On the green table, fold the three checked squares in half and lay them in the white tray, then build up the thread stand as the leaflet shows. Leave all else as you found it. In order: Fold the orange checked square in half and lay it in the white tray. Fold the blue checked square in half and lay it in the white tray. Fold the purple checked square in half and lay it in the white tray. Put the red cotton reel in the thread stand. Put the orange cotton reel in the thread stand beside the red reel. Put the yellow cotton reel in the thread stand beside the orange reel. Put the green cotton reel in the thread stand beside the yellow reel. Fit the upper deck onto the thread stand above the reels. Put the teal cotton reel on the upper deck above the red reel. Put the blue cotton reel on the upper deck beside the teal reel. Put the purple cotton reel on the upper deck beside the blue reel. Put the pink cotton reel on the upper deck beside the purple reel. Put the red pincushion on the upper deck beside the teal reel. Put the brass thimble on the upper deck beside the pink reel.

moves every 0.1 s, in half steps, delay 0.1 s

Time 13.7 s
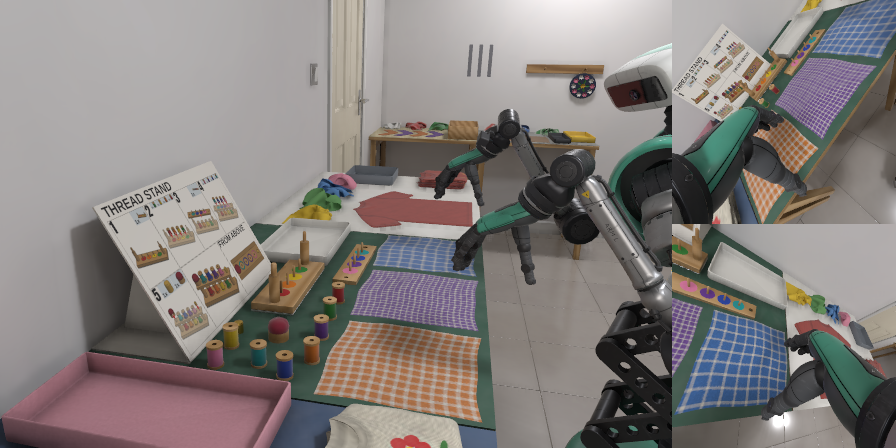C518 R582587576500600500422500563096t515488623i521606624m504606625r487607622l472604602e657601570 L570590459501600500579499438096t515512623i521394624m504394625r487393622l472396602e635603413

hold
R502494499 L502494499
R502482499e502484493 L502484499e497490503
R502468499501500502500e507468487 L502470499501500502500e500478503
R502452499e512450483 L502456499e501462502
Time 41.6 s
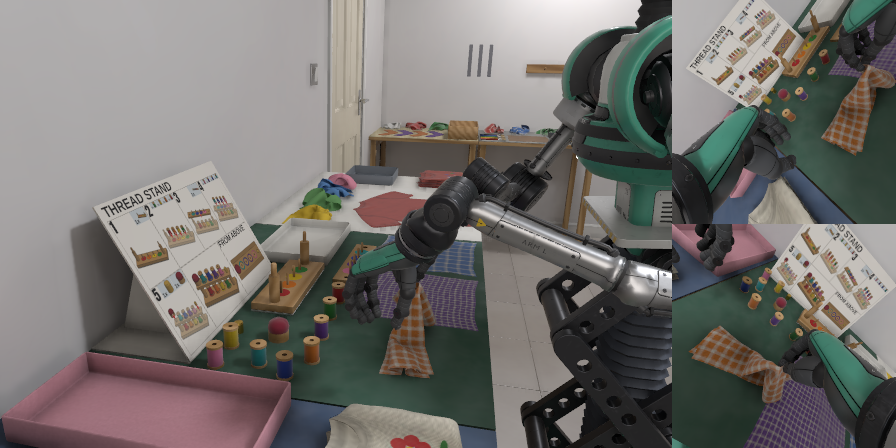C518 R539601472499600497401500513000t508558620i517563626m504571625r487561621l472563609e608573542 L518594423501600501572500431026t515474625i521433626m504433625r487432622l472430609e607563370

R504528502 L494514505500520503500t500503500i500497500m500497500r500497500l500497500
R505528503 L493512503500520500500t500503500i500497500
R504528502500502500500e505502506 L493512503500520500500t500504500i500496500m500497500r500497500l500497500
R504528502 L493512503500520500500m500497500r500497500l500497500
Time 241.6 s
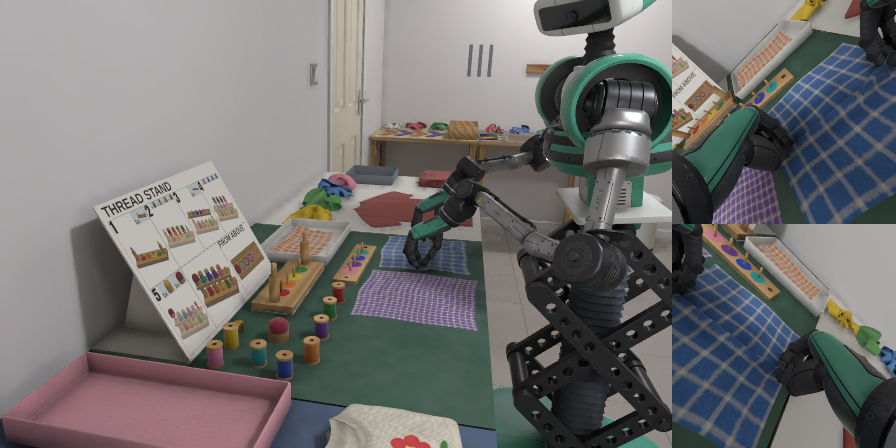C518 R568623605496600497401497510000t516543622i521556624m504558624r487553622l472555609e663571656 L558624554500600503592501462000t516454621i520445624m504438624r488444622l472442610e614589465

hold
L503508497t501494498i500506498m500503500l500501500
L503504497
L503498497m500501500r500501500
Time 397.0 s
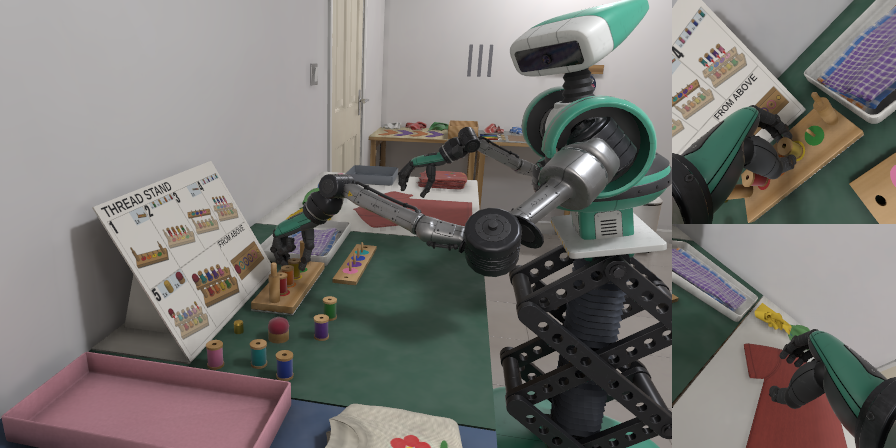C518 R563598643474596508408473528047t514516624i521578625m504578625r487578622l472580610e675590654 L478614525497600500591502459023t515473624i524435625m507436625r490458556l478459551e569579465

L500498500t500508500i500492500m500491500r500500503l500501501
Lt500507500r500501504l500502505
Lr500503504
Lt500501500r500502505l500501503
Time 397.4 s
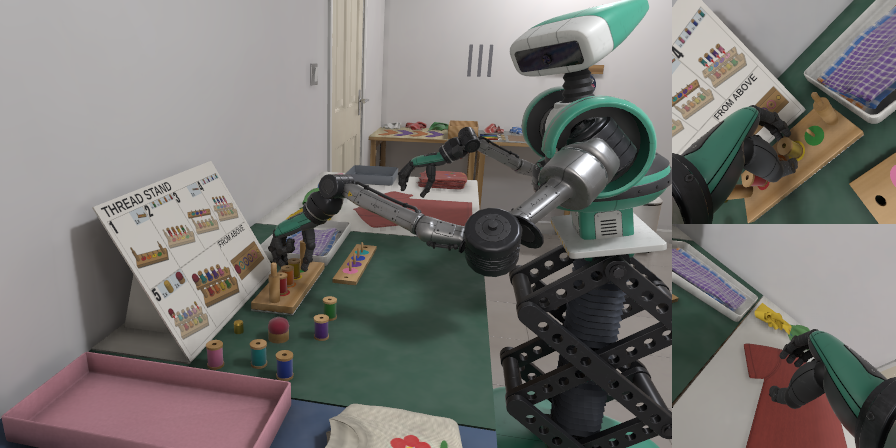C518 R563598643474596508408473528047t514516624i521578625m504578625r487578622l472580610e675590654 L478614525497600500591502459037t515480624i524428625m507427625r490458559l478460554e569579465

Lr499500504l501500502
Li499500500r500500504
Lr500500502l501500502
Lr500500502l500500502
hold
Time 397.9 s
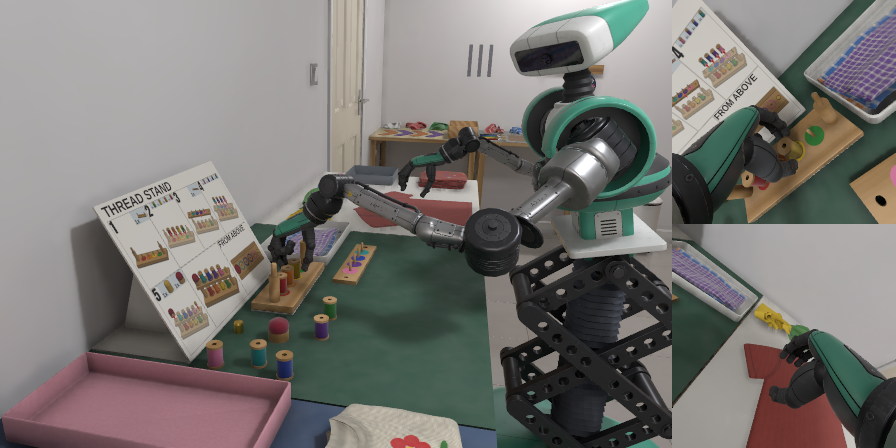C518 R563598643474596508408473528047t514516624i521578625m504578625r487578622l472580610e675590654 L478614525497600500591503459038t515480624i523427625m507427625r490460565l479461558e569579465

Ll500500502
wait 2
L500486500t500494500i500505500m499505500
L502472499t500501500i500499500m499499500
L502460499t500501500
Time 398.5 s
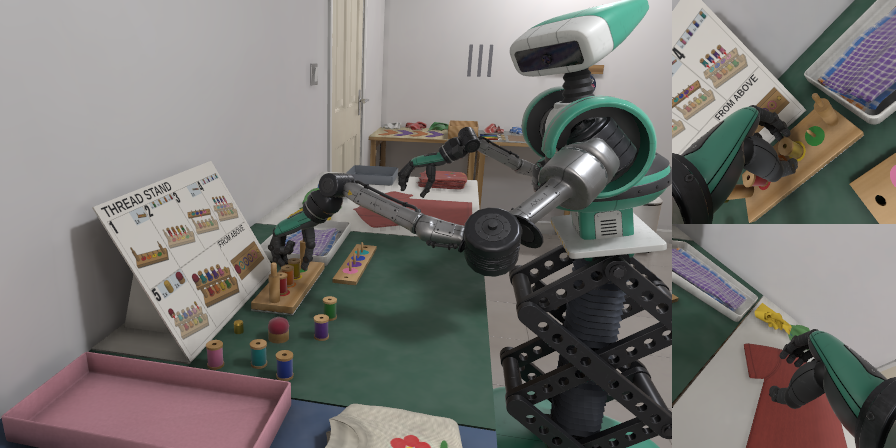C518 R563598643474596508408473528047t514516624i521578625m504578625r487578622l472580610e675590654 L478612525497600500591503459034t515477625i523429625m506429625r490460566l479461560e569579465

L505458496499500498500t500503500
L523464481499498496500t500503500i500497500m500497500
L542474463498498494500t500503500
L549486450499500496500
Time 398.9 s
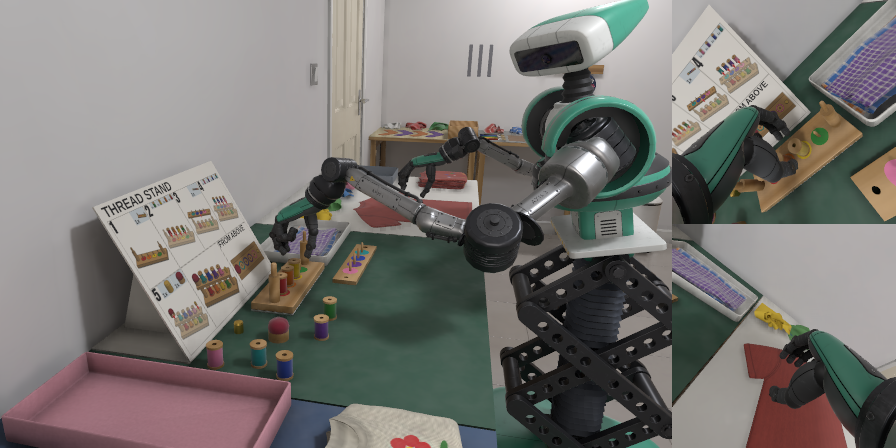C518 R563598643474596508408473528047t514516624i521578625m504578625r487578622l472580610e675590654 L481605523499600500592501460041t515481625i523425625m506425625r490460566l479461560e569577464

L543494445e536488440
L535502438
L528504433
L524506429
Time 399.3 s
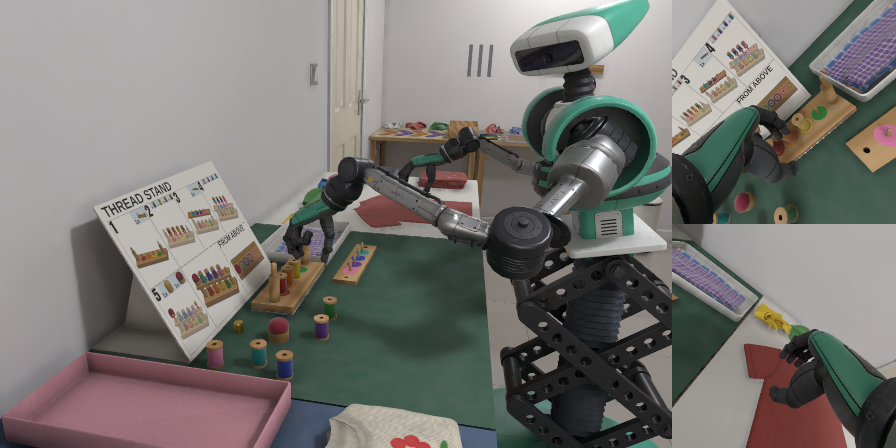C518 R563598643474596508408473528047t514516624i521578625m504578625r487578622l472580610e675589654 L489604511500600500592500460043t515482625i523424625m506424625r490460566l479461560e576575452

L522504428
L523506430
L524510434t500501500i500499500m500499500
L522516441
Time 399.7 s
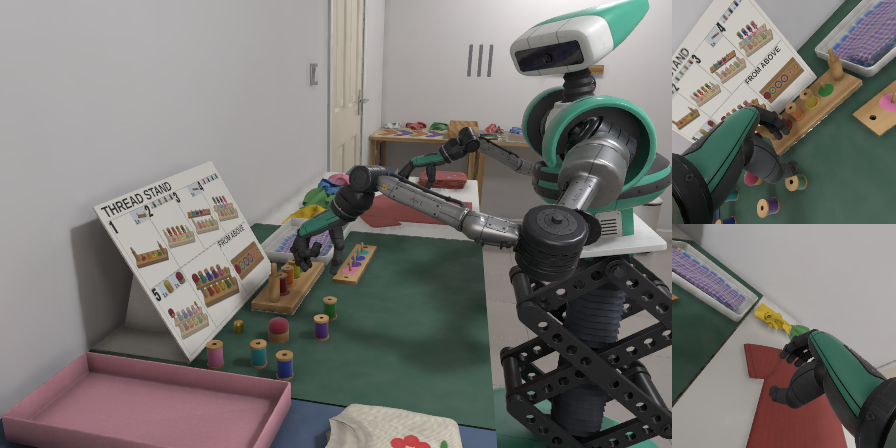C518 R563598643474596508408473528047t514516624i521578625m504578625r487578622l472580610e675589654 L494605497500600500592500460043t515482625i523424625m506424625r490460566l479461560e584571441

L521520450
L517522463
L513518474
L507510487
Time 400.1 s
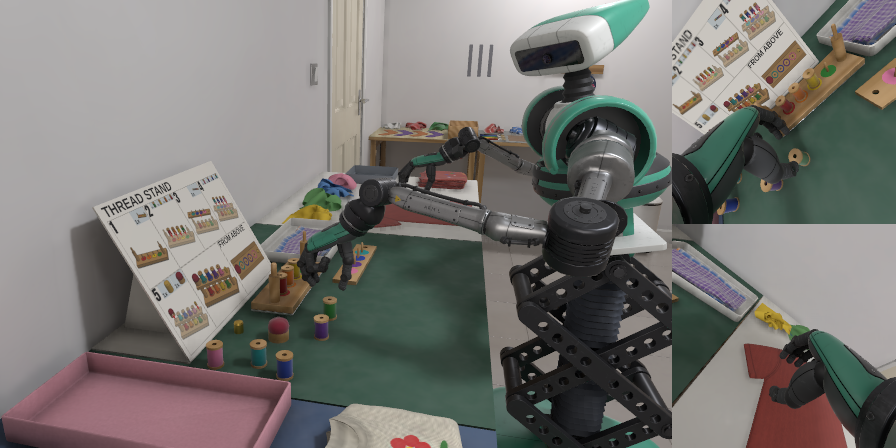C518 R563598643474596508408473528047t514516624i521578625m504578625r487578622l472580610e675589654 L498609488500600500592500460045t514483625i523423625m506423625r490460566l479461560e591566434

hold
hold
hold
L498510501
L499522498t501498500
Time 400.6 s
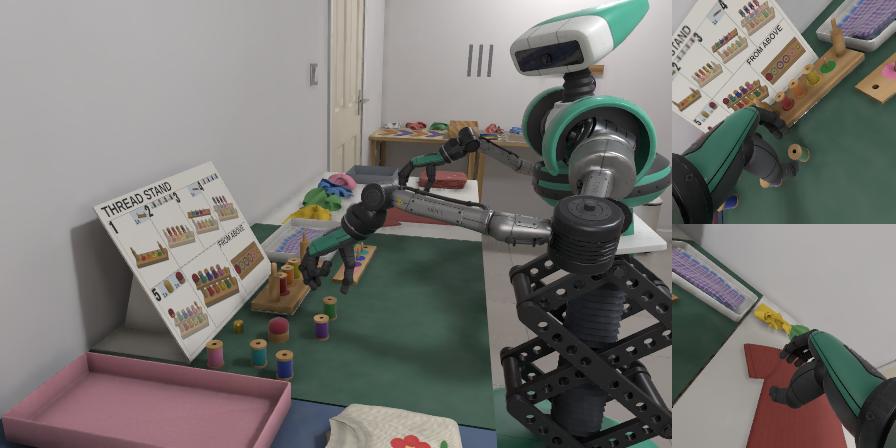C518 R563598643474596508408473528047t514516624i521578625m504578625r487578622l472580610e675589654 L498610487500600500592500460045t514483625i523423625m506423625r490460566l479461560e593565433

L499530498t501499500i500501500m500501500
L499530498t500499500i500502500m500502500
L500530500t500495499l500500499
L500528500t500499500
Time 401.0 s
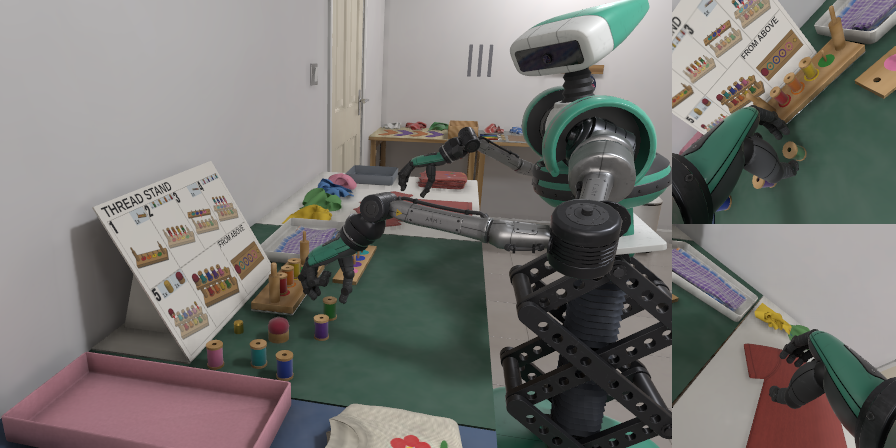C518 R563598643474596508408473528047t514516624i521578625m504578625r487578622l472580610e675589654 L498616486500600500592500460043t515482625i523425625m506424625r490460566l479461560e593566434

L500516500
L500506500
Lt500501500l500500501
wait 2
Lt500495500i500504500m500504500
Ll501500500
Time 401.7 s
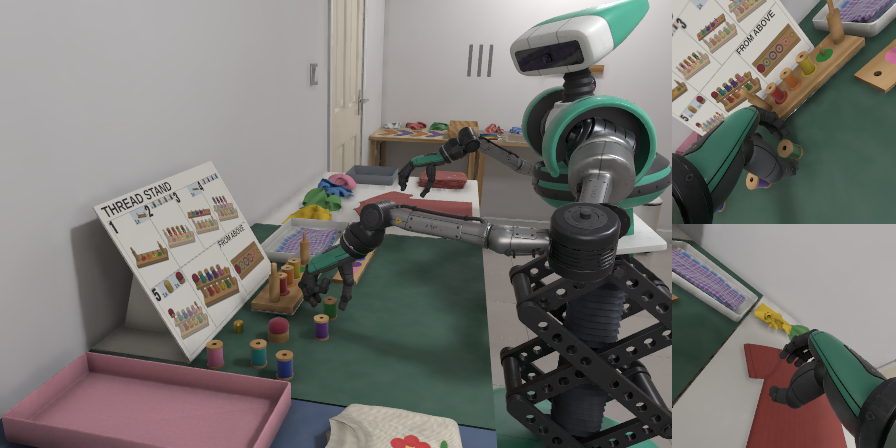C518 R563598643474596508408473528047t514516624i521578625m504578625r487578622l472580610e675589654 L498619486500600499592500460041t515481624i523425625m506425625r490460566l478461560e593568434

Lt500495500i500504500m500504500
Lt500496500i500504500m500504500
Lt500496500i500504500m500504500
Lt500496500i500504500m500504500
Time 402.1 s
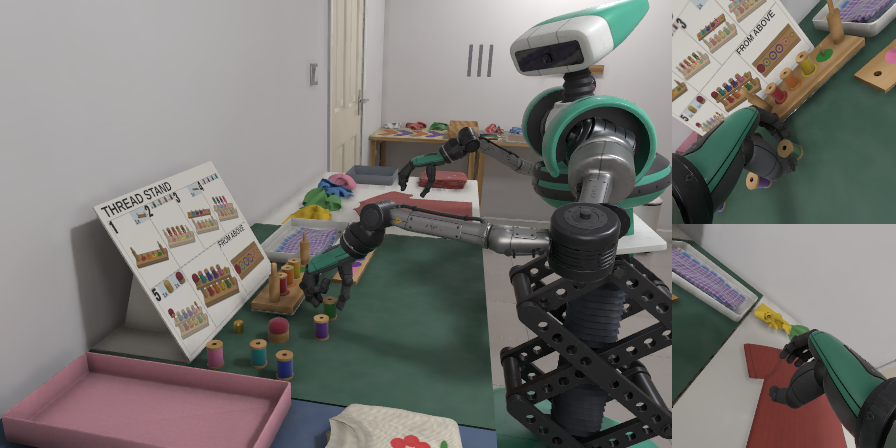C518 R563598643474596508408473528047t514516624i521578625m504578625r487578622l472580610e675589654 L498619487500600499592500460031t515476624i523430625m506430625r490460566l479461560e593568434

Lt500496500i500504500m500504500
Lt500495500i500504500m500504500
Lt500495500i500504500m500504500
Lt500501500i500504500m500499500
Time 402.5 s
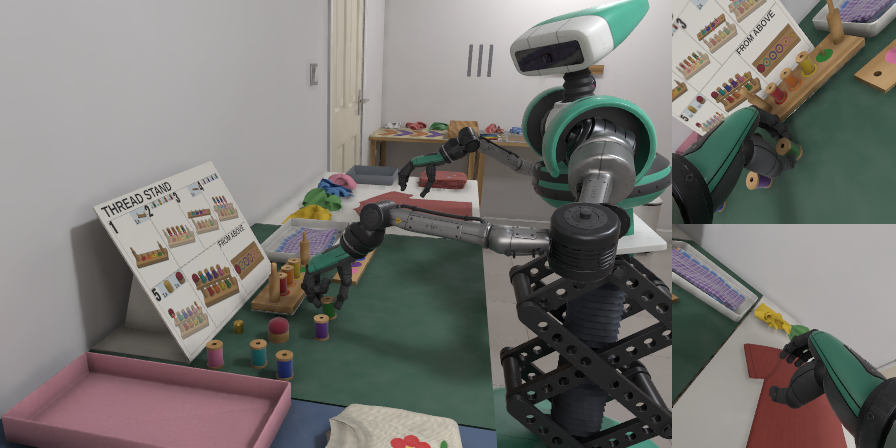C518 R563598643474596508408473528047t514516624i521578625m504578625r487578622l472580610e675589654 L498619486500600499592500460022t515472625i523435625m506434625r490460566l479461560e593568434

Lt500494498i500502499m500502499
Lt501484495i499505498m500507497r500500498l500500498
Lt502475491i499508497m500511496r500500497
Lt502475491i498511497m500513495l501500497
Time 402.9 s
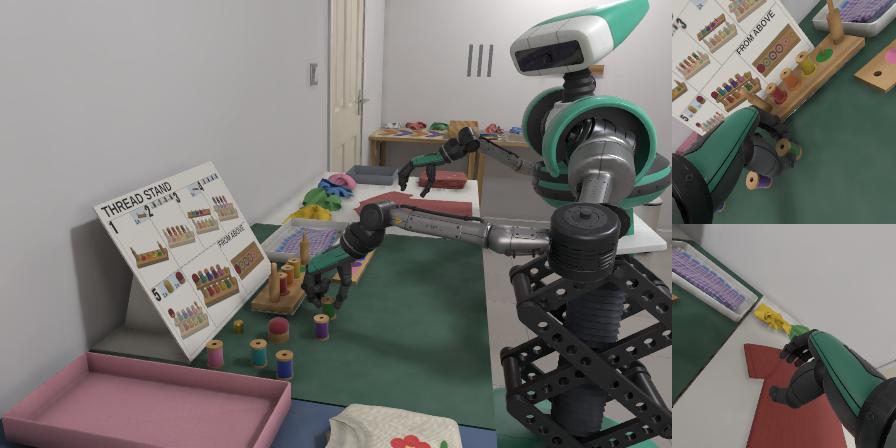C518 R563598643474596508408473528047t514516624i521578625m504578625r487578622l472580610e675589654 L498619486500600499592500460019t515470624i524437625m506435625r490460565l479461559e593568434

Lr500500497
Lr500500497l501500497
hold
Lr500500497l500500498
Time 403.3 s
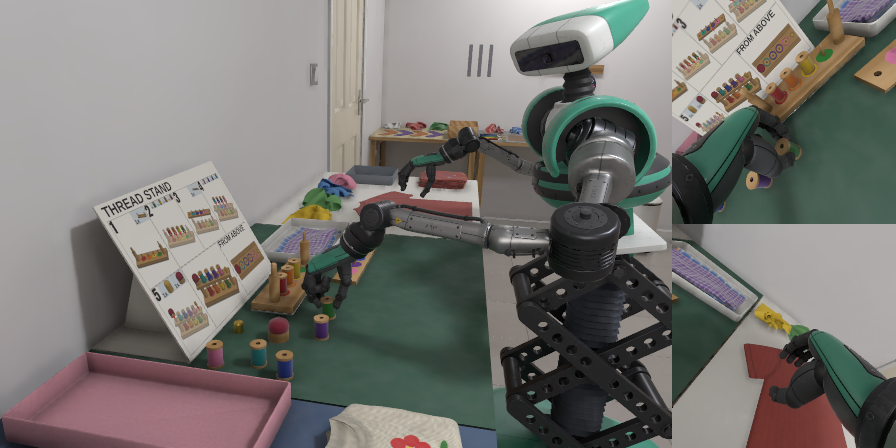C518 R563598643474596508408473528047t514516624i521578625m504578625r487578622l472580610e675589654 L498619486500600499592500460018t515469624i523438625m507435625r490460562l479461556e593568434

Li499510496l500500498
hold
Lr500499498l500499498
L500498500
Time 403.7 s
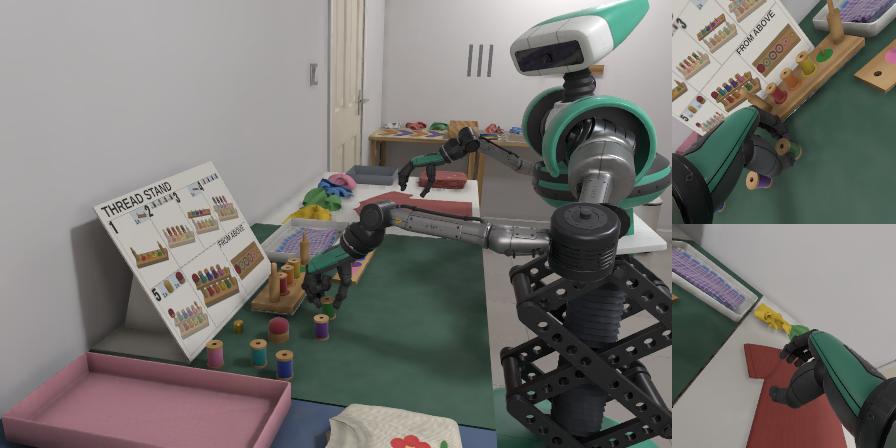C518 R563598643474596508408473528047t514516624i521578625m504578625r487578622l472580610e675589654 L498619486500600499592500460017t515469624i524438625m507435625r490460559l479460553e593568434

L500490500
L500478500r499499499l500499499
L502466499
L501456502
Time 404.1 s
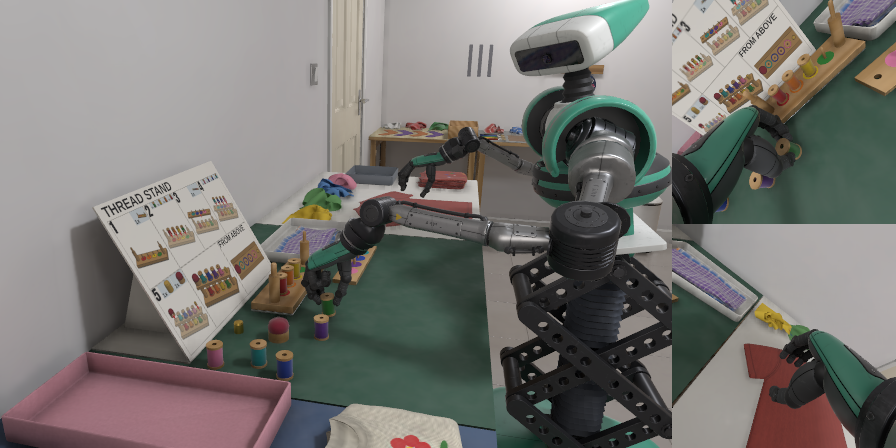C518 R563598643474596508408473528047t514516624i521578625m504578625r487578622l472580610e675589654 L498616486500600500592500460017t515469624i524438625m507435625r490459557l478459552e593567434

L497446515r500499499l500499499
L492444532
L491458546501496502500
L491474556499494506500
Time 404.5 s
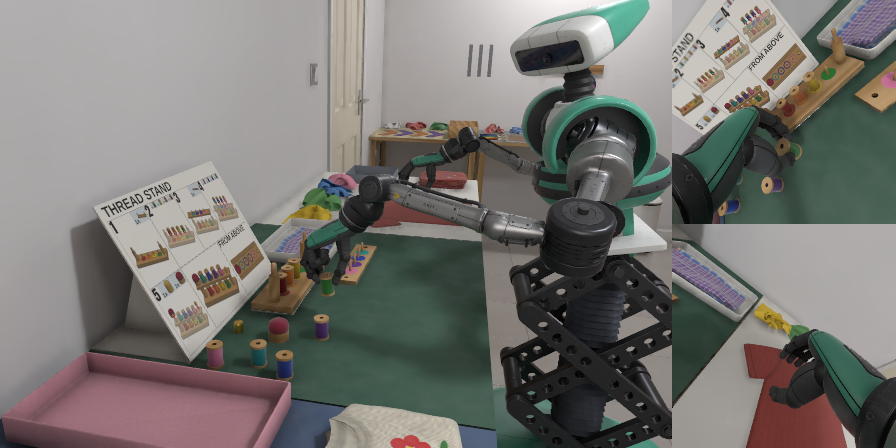C518 R563598643474596508408473528047t514516624i521578625m504578625r487578622l472580610e675589654 L497606491500600500592500460017t515469624i524438625m507435625r490458556l478458551e591566435

L491486564499492508500
L489488569499490508500
L490490573499490508500
L488492574498490510500
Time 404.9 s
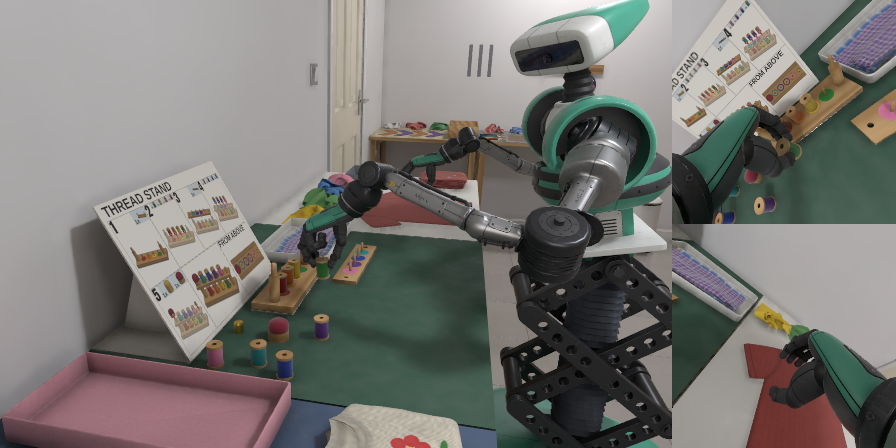C518 R563598643474596508408473528047t514516624i521578625m504578625r487578622l472580610e675589654 L495603503495600499594504466017t515469624i524438625m507435625r490458556l478458551e585571441

L484496572499492508500
L480498570501492507500
L477498567
L475500567
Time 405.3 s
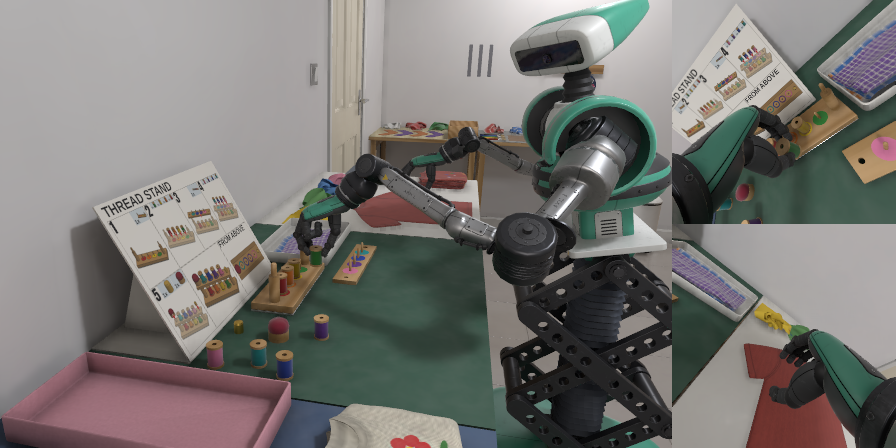C518 R563598643474596508408473528047t514516624i521578625m504578625r487578622l472580610e675589654 L491602518490599498595509471017t515469624i524438625m507435625r490458556l478458551e578577451

L471502565e463504556
L471504562
L470504552t503476491i498509497m499513494r500499500
L476508543
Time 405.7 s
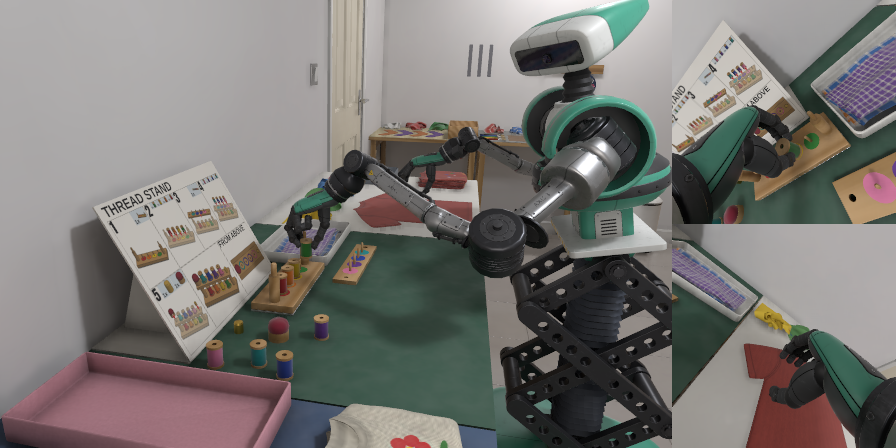C518 R563598643474596508408473528047t514516624i521578625m504578625r487578622l472580610e675589654 L485603531490600498595509471017t515469624i524438625m507435625r490458556l478458551e570579463

L480510529
L487512519
L494508508
hold
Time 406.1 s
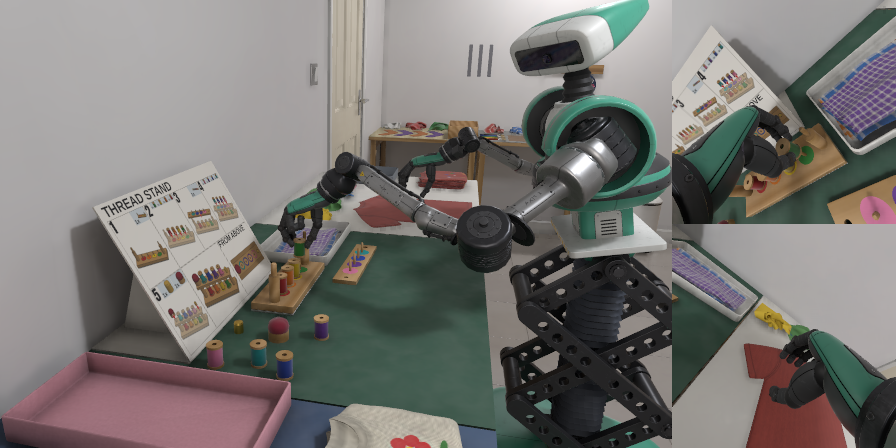C518 R563598643474596508408473528047t514516624i521578625m504578625r487578622l472580610e675589654 L482605536490600498595509471017t516469624i523438625m506435625r490457556l478458551e567579470

L500500500
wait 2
L500500500
L501504502
L501506502
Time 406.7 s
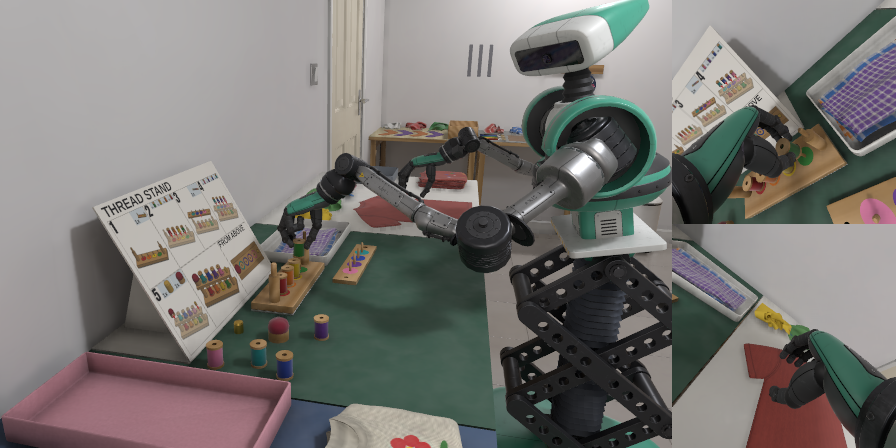C518 R563598643474596508408473528047t514516624i521578625m504578625r487578622l472580610e675589654 L481605536490599498595509471017t516469624i523438625m506436625r490457556l478458551e567579470

L501506502
hold
L500502500
L500504500
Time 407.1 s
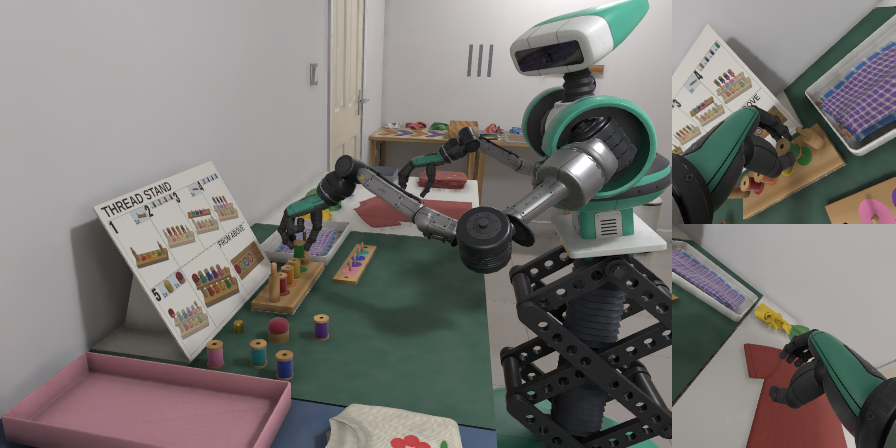C518 R563598643474596508408473528047t514516624i521578625m504578625r487578622l472580610e675589654 L481606537490599498595509471017t516469624i523438625m506436625r490457556l478458551e567580470

hold
L502504499
L502504499
L500506500
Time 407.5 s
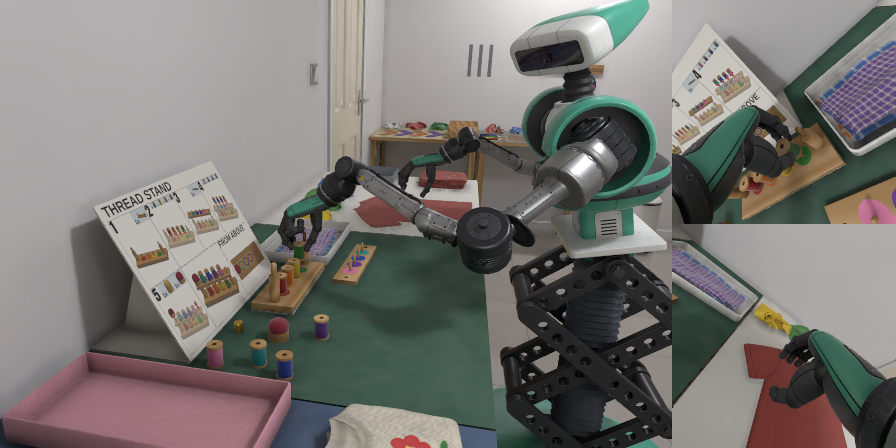C518 R563598643474596508408473528047t514516624i521578625m504578625r487578622l472580610e675589654 L482607537490599498595509471017t516469624i523438625m506436625r490457556l478458551e568580470

L500508500
L500510500t501477492
L500510500
L500508500
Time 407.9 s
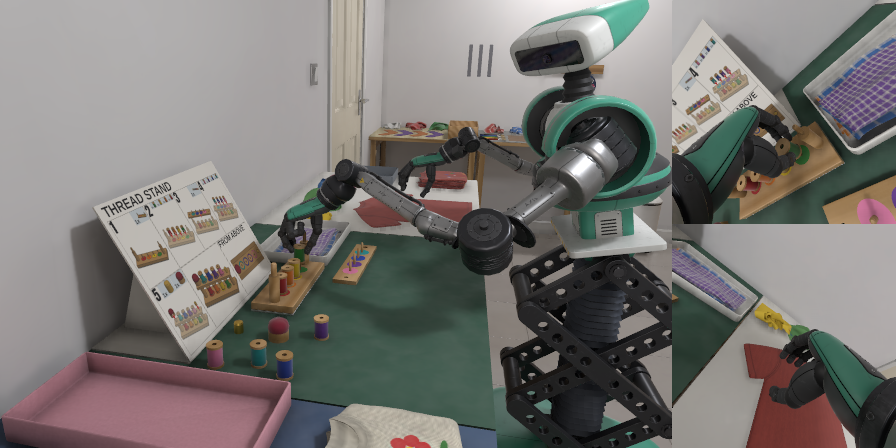C518 R563598643474596508408473528047t514516624i521578625m504578625r487578622l472580610e675589654 L482609537490599498595509471017t516469624i523438625m506436625r490457556l478458551e568581470

L500508500
L500508500
L500508500
L500508500
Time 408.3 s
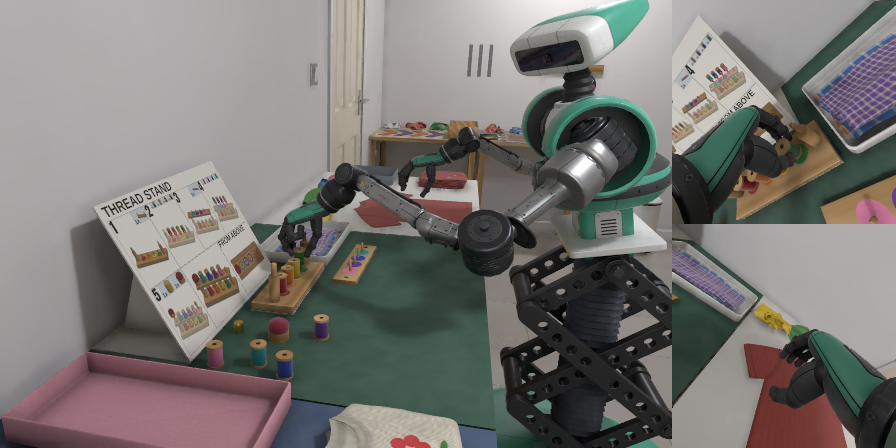C518 R563598643474596508408473528047t514516624i521578625m504578625r487578622l472580610e675589654 L482611537490599498595509471017t516469624i523438625m506436625r490457556l478458551e568581470

L500510500
L500510500
hold
L500504500
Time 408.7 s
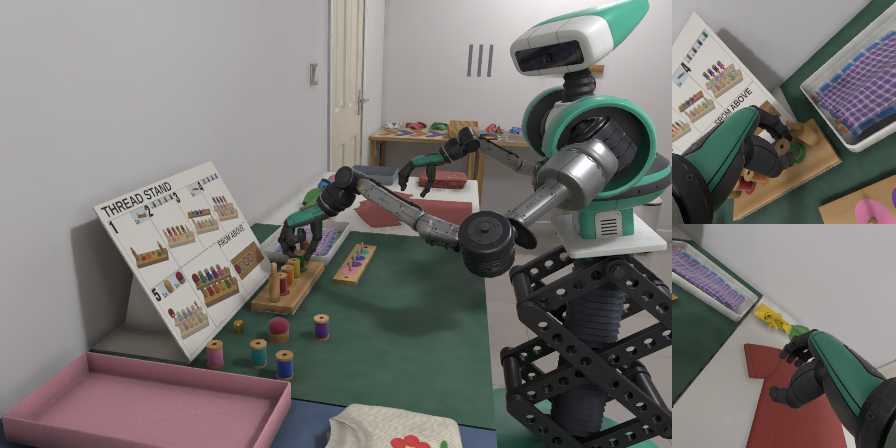C518 R563598643474596508408473528047t514516624i521578625m504578625r487578622l472580610e675589654 L482613537490599498595509471017t516469624i523438625m506436625r490457556l478458551e569582471

L500504500
L500506500
L500504500
L500504500
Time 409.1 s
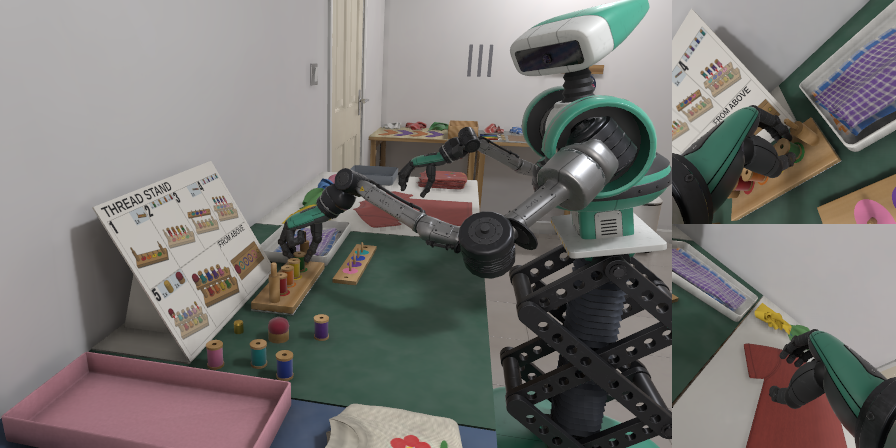C518 R563598643474596508408473528047t514516624i521578625m504578625r487578622l472580610e675589654 L482614537490599498595509471017t516469624i523438625m506436625r490457556l478458551e569582471

hold
hold
Lt500488497i499505499m500507498
Lt501500500i500501500m500501500
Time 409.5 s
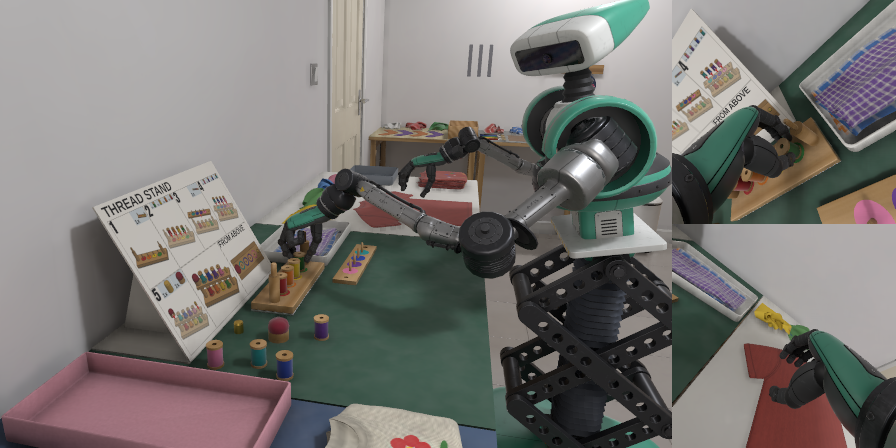C518 R563598643474596508408473528047t514516624i521578625m504578625r487578622l472580610e675589654 L482614537490599498595509471017t516469624i523438625m506435625r490457556l478458551e569582471

Lt500501500i500499500m500499500
Lt500501500i500498500m500499500
Lt500502500i500498500m500498500
Lt500502500i500497500m500497500
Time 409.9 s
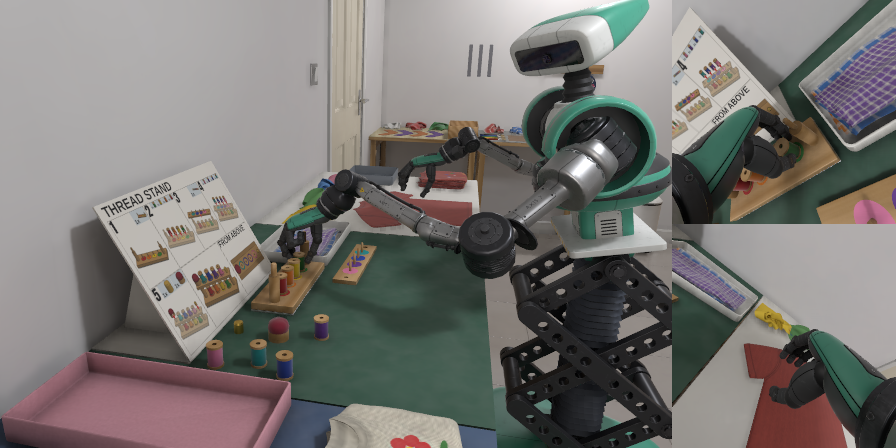C518 R563598643474596508408473528047t514516624i521578625m504578625r487578622l472580610e675589654 L481614537490599498595509471022t516471624i523436625m506433625r490457556l478458551e569582471

Lt500510500i500492500m500491500r500502503l501502502
Lt499508500i500492500m500493500r500503504l500501503
Li500494500m500496500r500502507l501502506
Li500497500l500501504
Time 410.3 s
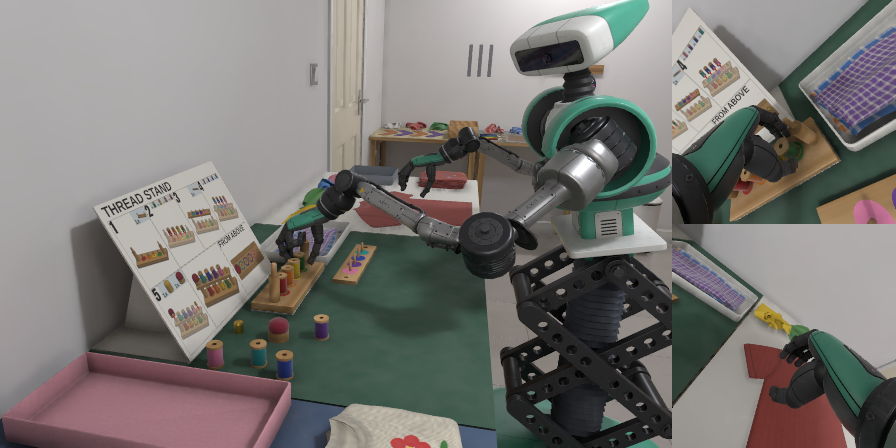C518 R563598643474596508408473528047t514516624i521578625m504578625r487578622l472580610e675589654 L482614537490599498595509471038t515480624i524428625m506426625r490459559l478459553e569582471

Lr500500504
Lr500500502l500500502
Lr500500502
Lr500500502
Ll501500501
hold
Ll500500501
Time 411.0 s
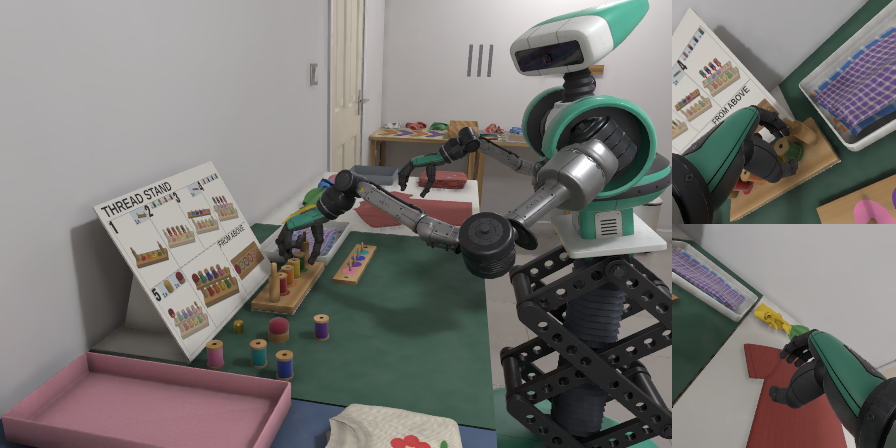C518 R563598643474596508408473528047t514516624i521578625m504578625r487578622l472580610e675589654 L481614537490599498595509471040t515480624i524426625m506426625r490460566l479460559e569582471

Ll500501501
hold
L500498500
L500492500
L502482499
L502470499
L502462499t500502500i500497500m500498500
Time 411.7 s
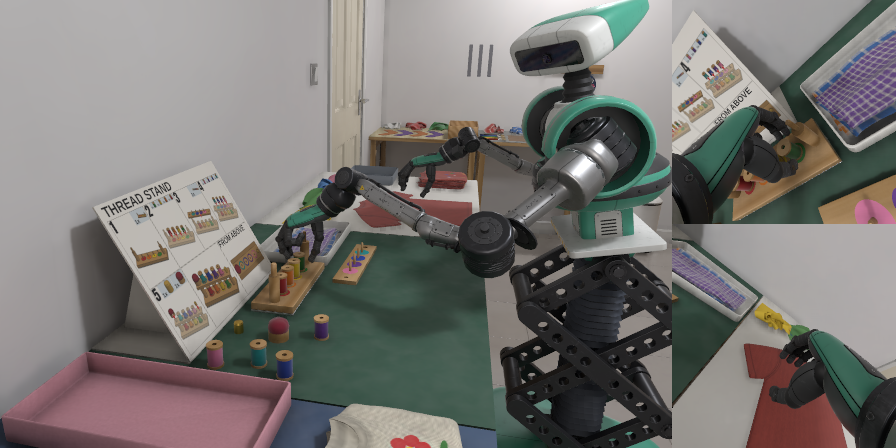C518 R563598643474596508408473528047t514516624i521578625m504578625r487578622l472580610e675589654 L482612537490599498595509471040t515480624i524426625m506426625r490460566l479461560e569582471

L507450497
L513444494t500503500m500497500
L519452492499506498500t500503500i500498500m500497500
L522468492499510498500i500498500
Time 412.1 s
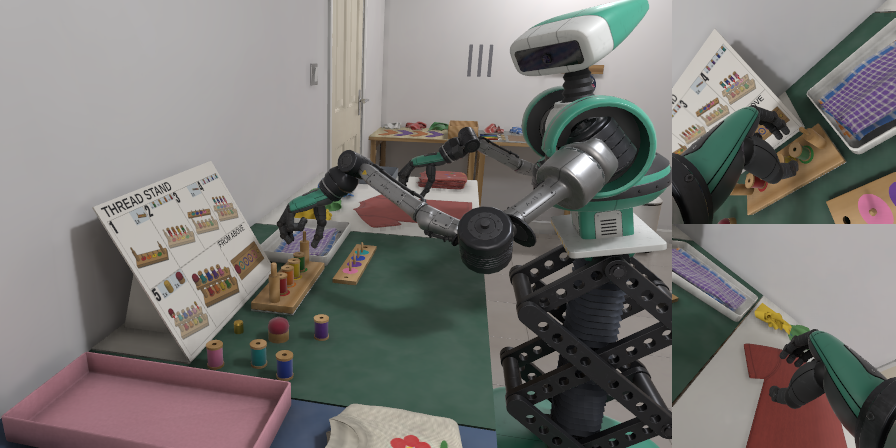C518 R563598643474596508408473528047t514516624i521578625m504578625r487578622l472580610e675589654 L483602536490599498595509471045t515483624i524423625m506423625r490460566l479461560e568580470

L521482494499516498500t500502500i500498500m500498500
L521488494499520496500t500502500i500498500m500498500
L522492495499522496500
L522492498499522496500t500502500i500498500m500498500
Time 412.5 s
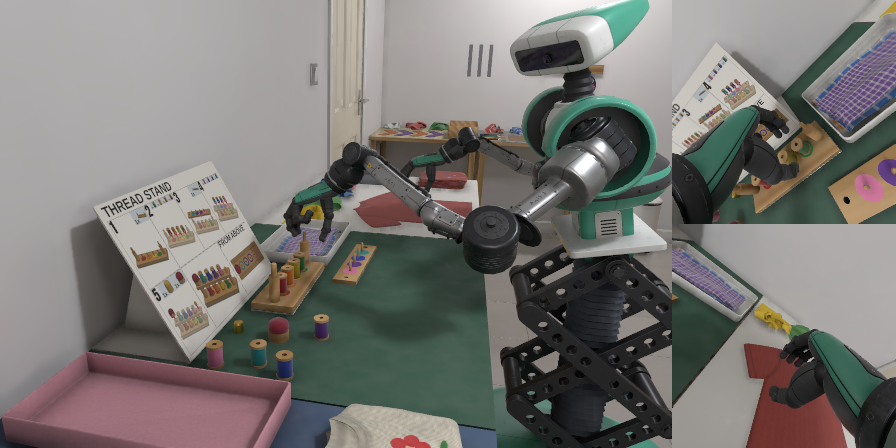C518 R563598643474596508408473528047t514516624i521578625m504578625r487578622l472580610e675589654 L487599535491600499591507460050t515485624i524421625m506420625r490460566l479461560e568578466

L522494498499520496500
L522494498501520494500t500502500i500498500m500498500
L523496499501522494500m500499500
L523496502499522496500t501502500i500498500m500498500
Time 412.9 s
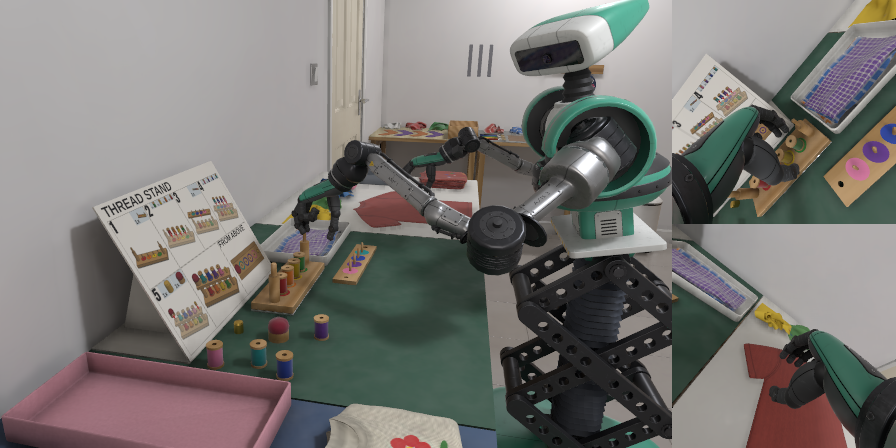C518 R563598643474596508408473528047t514516624i521578625m504578625r487578622l472580610e675589654 L492597534494600500585505447053t514487624i524419625m506418625r490460566l479461560e570577463

L524496504499522496500m500499500
L524496504499520496500t500502500i500498500m500498500
L522498505501520494500t500502500m500499500e500492490
L521498506499520496500t500502500i500498500m500499500
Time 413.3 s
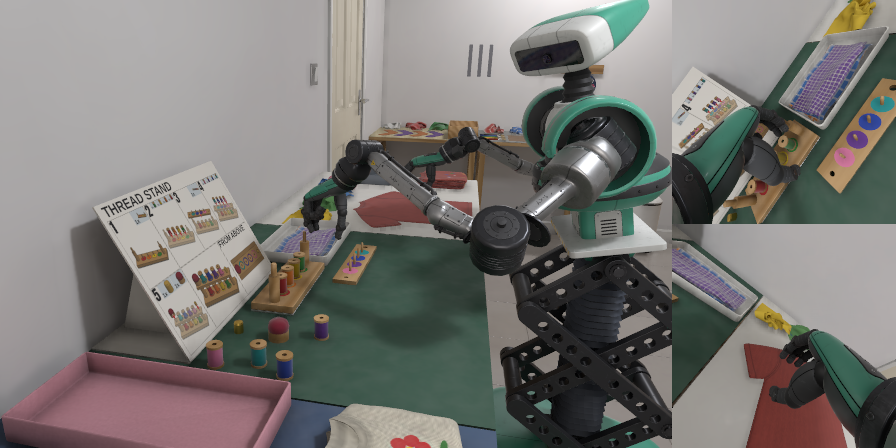C518 R563598643474596508408473528047t514516624i521578625m504578625r487578622l472580610e675589654 L497597535497600500576502435057t515489624i524417625m506417625r490460566l479461560e570577461

L518498506499518496500m500499500
L516498507500516497500
L512500506500512497500
L511500504500508497500
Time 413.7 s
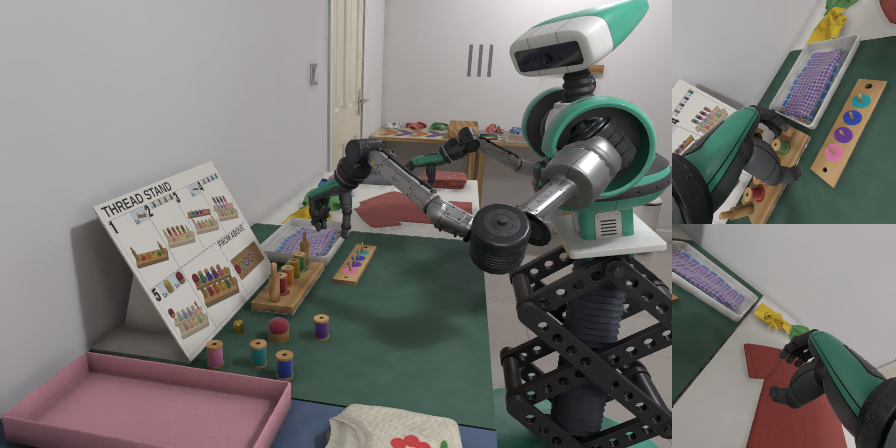C518 R563598643474596508408473528047t514516624i521578625m504578625r487578622l472580610e675590654 L500597537499600500568501426060t515490624i524416625m506416625r490460566l479461560e570576460

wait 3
L500498500
hold
R498500501 L500500500
hold
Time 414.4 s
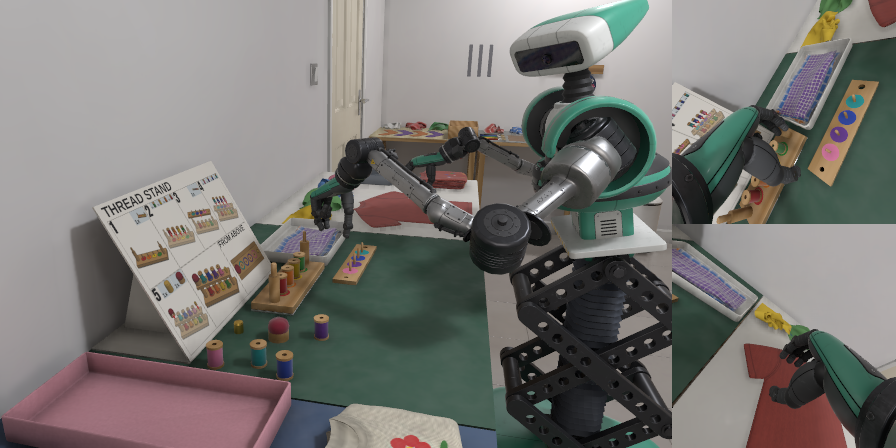C518 R563598643474596508408473528047t514516624i521578625m504578625r487578622l472580610e675590654 L501597537500600500566500425060t515490624i524416625m506416625r490460566l479461560e570576460

hold
hold
R479494506501502504500
R458488511503502510500
R446486516504502512500
